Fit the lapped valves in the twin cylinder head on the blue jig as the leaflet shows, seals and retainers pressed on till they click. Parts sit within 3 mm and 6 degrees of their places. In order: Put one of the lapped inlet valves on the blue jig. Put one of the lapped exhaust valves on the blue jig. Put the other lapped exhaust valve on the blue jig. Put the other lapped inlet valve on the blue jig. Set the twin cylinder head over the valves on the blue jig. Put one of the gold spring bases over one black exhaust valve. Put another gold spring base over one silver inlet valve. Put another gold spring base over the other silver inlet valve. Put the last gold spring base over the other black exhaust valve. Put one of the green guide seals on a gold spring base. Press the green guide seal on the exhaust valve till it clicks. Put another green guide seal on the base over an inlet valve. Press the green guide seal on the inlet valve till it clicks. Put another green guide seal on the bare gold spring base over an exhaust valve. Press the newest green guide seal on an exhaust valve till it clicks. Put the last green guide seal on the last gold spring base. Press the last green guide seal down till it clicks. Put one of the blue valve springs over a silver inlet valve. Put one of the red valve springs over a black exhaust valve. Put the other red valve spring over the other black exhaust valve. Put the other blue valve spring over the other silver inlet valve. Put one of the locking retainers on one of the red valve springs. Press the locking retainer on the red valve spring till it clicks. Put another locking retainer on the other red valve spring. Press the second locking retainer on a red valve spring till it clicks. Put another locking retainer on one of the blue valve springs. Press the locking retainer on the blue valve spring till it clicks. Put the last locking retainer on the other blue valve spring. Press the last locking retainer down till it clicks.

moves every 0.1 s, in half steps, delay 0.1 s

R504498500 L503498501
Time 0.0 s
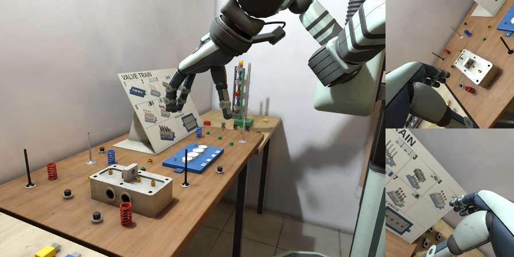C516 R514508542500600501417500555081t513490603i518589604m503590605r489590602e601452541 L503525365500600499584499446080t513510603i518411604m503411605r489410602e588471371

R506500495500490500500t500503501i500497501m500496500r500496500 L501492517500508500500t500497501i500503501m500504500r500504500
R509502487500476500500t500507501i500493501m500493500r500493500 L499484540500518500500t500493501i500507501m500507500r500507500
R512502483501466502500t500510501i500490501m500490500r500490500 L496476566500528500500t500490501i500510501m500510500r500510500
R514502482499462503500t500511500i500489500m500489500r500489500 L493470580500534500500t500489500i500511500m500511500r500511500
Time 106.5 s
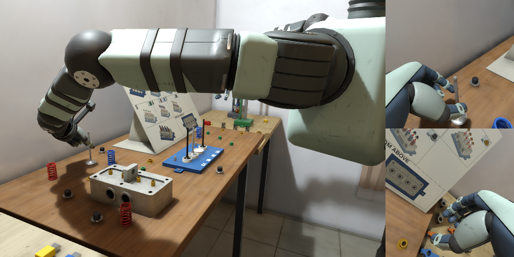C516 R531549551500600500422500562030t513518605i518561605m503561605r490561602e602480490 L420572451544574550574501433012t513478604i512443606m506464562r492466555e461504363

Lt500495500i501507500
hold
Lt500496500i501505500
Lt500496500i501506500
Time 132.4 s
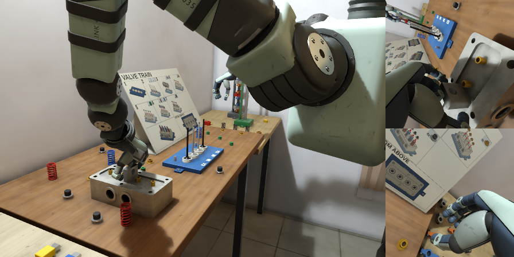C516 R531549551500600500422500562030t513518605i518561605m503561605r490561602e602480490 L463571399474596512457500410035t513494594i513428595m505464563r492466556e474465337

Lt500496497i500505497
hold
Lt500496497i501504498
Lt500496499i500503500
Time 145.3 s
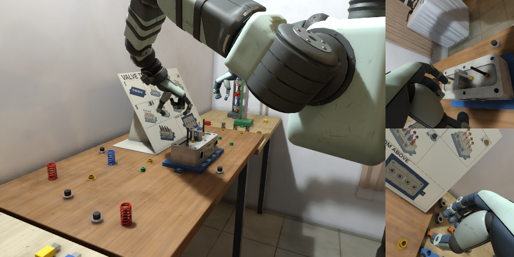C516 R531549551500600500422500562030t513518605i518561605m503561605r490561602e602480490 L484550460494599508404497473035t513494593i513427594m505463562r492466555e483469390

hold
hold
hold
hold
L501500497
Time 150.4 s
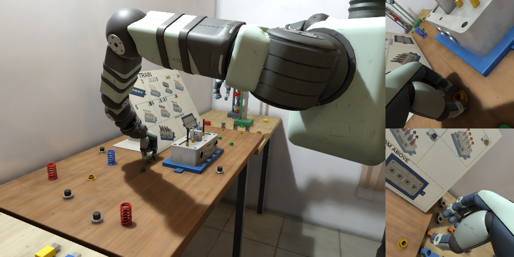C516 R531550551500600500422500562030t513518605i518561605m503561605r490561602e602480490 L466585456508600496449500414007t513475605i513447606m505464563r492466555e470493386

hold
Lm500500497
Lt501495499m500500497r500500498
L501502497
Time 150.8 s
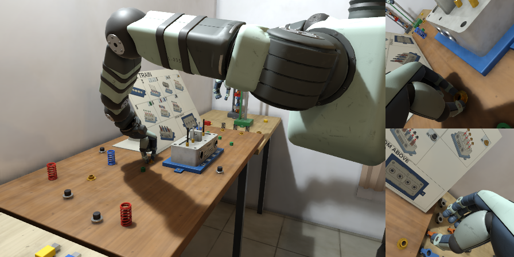C516 R531549551500600500422500562030t513518605i518561605m503561605r490561602e602480490 L466585456508600496449501414004t512474604i513450605m505463559r492466552e470493386

hold
L501500497t501495499i501503499m500500498r500499499
L503484496500496500500i501504499r500499499
L503464496500492500500e499476487
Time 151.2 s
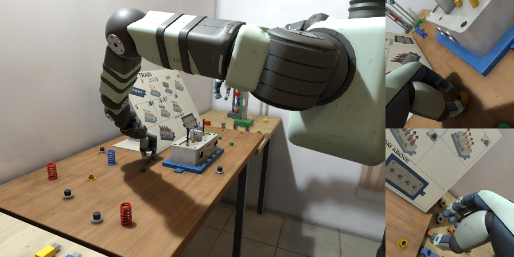C516 R531549551500600500422500562030t513518605i518561605m503561605r490561602e602480490 L466584456508600496449500414004t513474604i513450605m505463557r492466551e470493386

L507438497500482500500i500504499e498454472
L515424495500472500500t500496499
L523420493500466500500m500500501
L532426492500464500500
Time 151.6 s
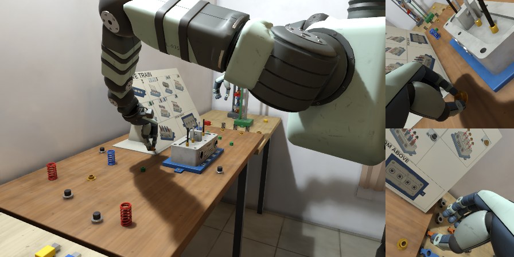C516 R531549551500600500422500562030t513518605i518561605m503561605r490561602e602480490 L468572456509600497464501407004t513474604i513450606m505463556r492465550e470483381

L542432491500464500500
L553440491500466500500
L564448490500466500500i501505498
L572454488500466500500t501494499i501506498m500500499
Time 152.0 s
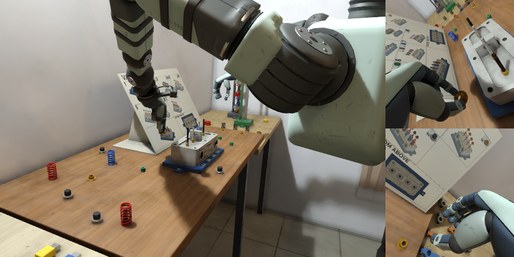C516 R531549551500600500422500562030t513518605i518561605m503561605r490561602e602480490 L478558454510600500489501401004t513474604i513450606m505463557r492465550e473469373

L574462488498466501500
L567472488498466501500
L553490491500468500500r500500499
L537504494501472497500
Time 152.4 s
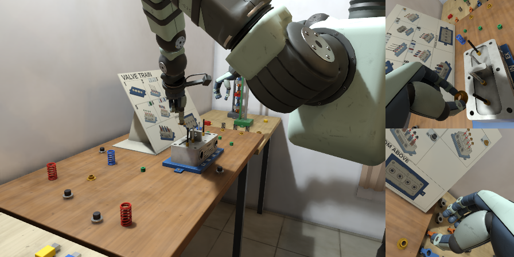C516 R531549551500600500422500562030t513518605i518561605m503561605r490561602e602480490 L492551452509600502514501401004t513474605i513450605m505463556r492465550e481459371

L518508496499482498500t500495499
L507504497500494500500i500504499
Lr500500501
Lm500500501
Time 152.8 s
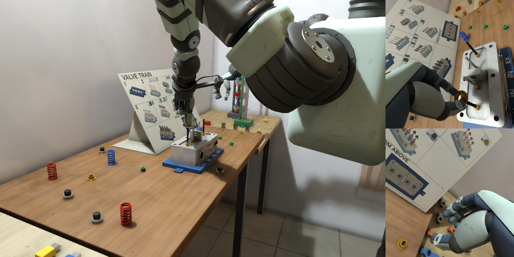C516 R531550551500600500422500562030t513518605i518561605m503561605r490561602e602480490 L496552452509600503525501403004t513474605i513450605m505463556r492465549e484457375

L498498496i501505499
L496500497
L496502500
L497506499
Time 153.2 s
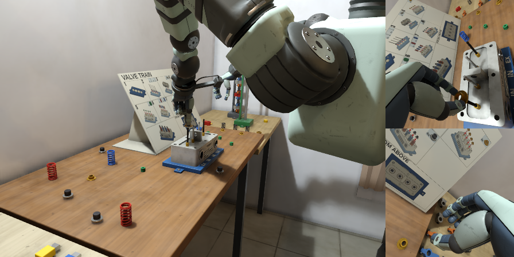C516 R531549551500600500422500562030t513518605i518561605m503561605r490561602e602480490 L495552452509600503525501403004t512473605i513450606m505463557r492465550e484457374

L499512498500498500500
L500524496
L500538496e482530517
L501550497
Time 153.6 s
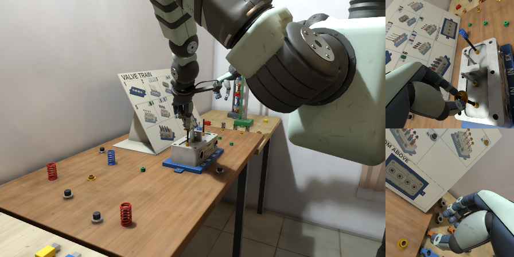C516 R531549551500600500422500562030t513518605i518561605m503561605r490561602e602480490 L495556452509600503525501403004t512473605i513450606m505463557r492465550e483458376

L499552498
L501546497
L501536497
L501520497
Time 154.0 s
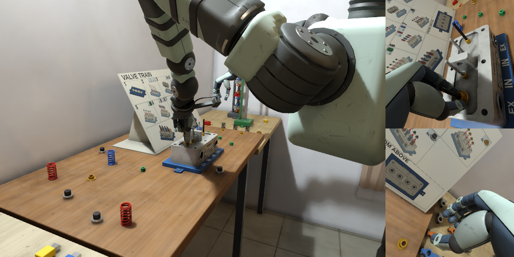C516 R531550551500600500422500562030t513518605i518561605m503561605r490561602e602480490 L495567452509600503525501403004t512473605i513450606m505463557r492465550e480466381

hold
L501500497
hold
Lt501496499i500504499
Lt500499500i500501500
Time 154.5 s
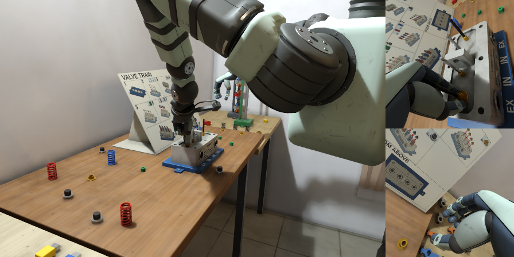C516 R531549551500600500422500562030t513518605i518561605m503561605r490561602e602480490 L495568452509600503525501403004t512474605i513450606m505463557r492465550e479467382

Lt500501500i500499500
hold
Lt500501500i500499500
Lt500501500i500498500
Lt500503500i499496500
Lt500505500i499493500m500500502r500500502
Li499493500r500501503
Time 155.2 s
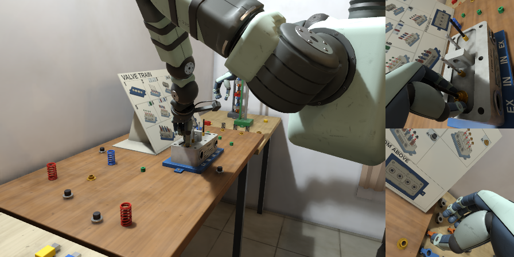C516 R531549551500600500422500562030t513518605i518561605m503561605r490561602e602480490 L495568452509600503525501403008t512476605i513448606m505463557r492465550e479467382

Lt500502500r500501504
L501494497i500499500m500500502
L501474497i500502500r500500502
L499448498t500499500m500500502
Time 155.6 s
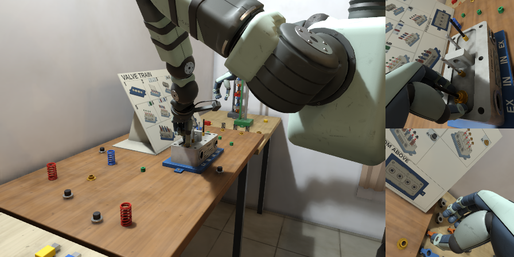C516 R531549551500600500422500562030t513518605i518561605m503561605r490561602e602480490 L495568452509600503525501403014t512479605i513442606m506463560r492466554e479467382

L494428496500498500500t500498500m500500502r500500501
L484424490500492500500t501500500i500499500
L455458475500482500500t500503500i500496500
L425500462500474500500
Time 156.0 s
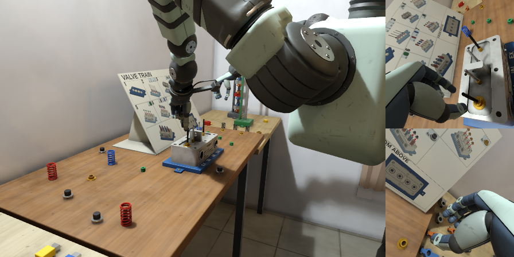C516 R531549551500600500422500562030t513518605i518561605m503561605r490561602e602480490 L492553451509600504529501404012t513478605i513443606m506464562r492466555e482459375

L407526457500472500500
L404532456500472500500
L409534457500474500500e467534467
L412534458500474500500e468536469
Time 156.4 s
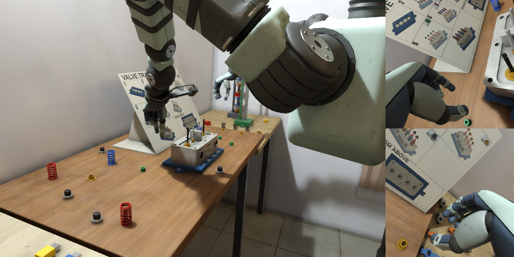C516 R531550551500600500422500562030t513518605i518561605m503561605r490561602e602480490 L473559442508600506548501412017t512481605i513440606m506463562r492466555e477461367

L412534458500474500500
L412536458500472500500
L412538458500474500500
L412536458500474500500
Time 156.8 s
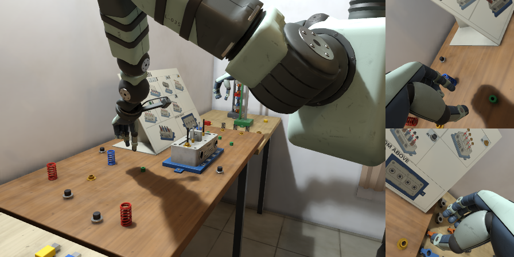C516 R531549551500600500422500562030t513518605i518561605m503561605r490561602e602480490 L454567433507599507564501424017t512481605i513440606m506463562r492466555e471468360

L412536459501474502500
L415536460501476502500
L429530467500480500500
L448522474500484500500
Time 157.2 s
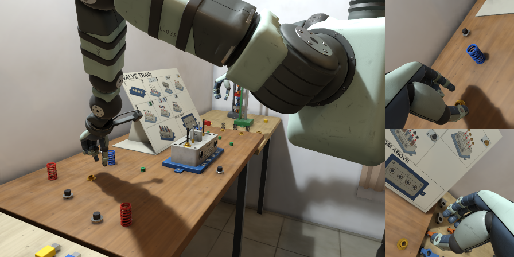C516 R531549551500600500422500562030t513518605i518561605m503561605r490561602e602480490 L433575424506599508578501437017t512481605i513440606m506463562r492466555e466477357

L473510484
hold
hold
L504498500
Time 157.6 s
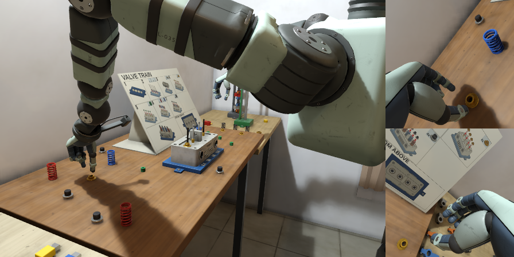C516 R531549551500600500422500562030t513518605i518561605m503561605r490561602e602480490 L429577422505599509580501440017t512481605i513440606m506463562r492466555e466478357

hold
hold
L503498501
hold
L503498501
